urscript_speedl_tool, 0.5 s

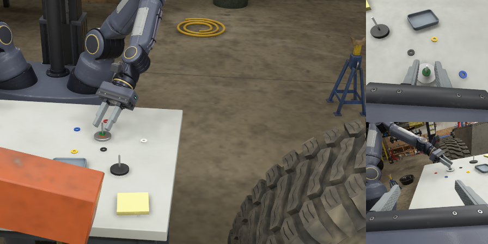R -575 734 1574, 100 7 5, 4 13 -99, 110. L -203 823 1462, -39 62 -68, -87 0 49, 30. Camera 866, 2 48 88, 100 -3 0

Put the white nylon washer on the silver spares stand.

speedl(in_tool([0.000, 0.000, 0.000, 0.00, 0.00, 0.00]), a=5) # right
rq_move(0) # right
speedl(in_tool([0.020, -0.125, -0.080, 0.00, 0.02, 0.01]), a=5) # left
rq_move(185) # left
